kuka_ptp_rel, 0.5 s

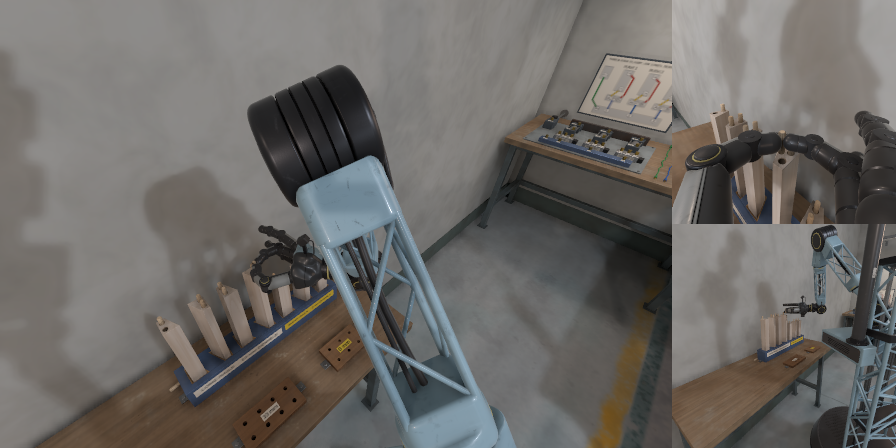R joints -37 36 -33 134 116 97 -69, 577 326 340, 25 97 -7, 97 -25 -1, 1, tips 0 -15 157, 30 100 174, 0 9 160, -30 106 172. Torso joints 466. Base. Camera 25 193 908, 76 -10 -64, -13 -99 0

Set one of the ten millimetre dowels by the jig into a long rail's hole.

PTP_REL {A1 0.46, A2 0.92, A3 0.63, A4 -0.18, A5 0.89, A6 1.68, A7 -0.76}
GRIP(0.0)
